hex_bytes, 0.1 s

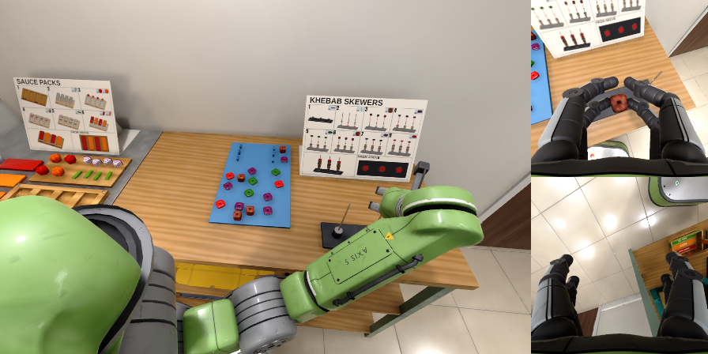R 544 751 6, 0 100 0, -88 0 48, 126, tips 18 -74 147, 18 74 147, -18 74 147, -18 -74 147. L 305 436 333, 30 71 64, 91 0 -42, 7, tips 18 13 145, 18 -9 144, -18 -19 146, -18 18 146. Base. Head 29 46. Camera 1510, 0 72 70, 100 0 0

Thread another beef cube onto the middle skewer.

80080080080080080000080080080080080080080080080080080080082880282E8167FF7EEF2B800800800800800800800800800800800800800800800800800
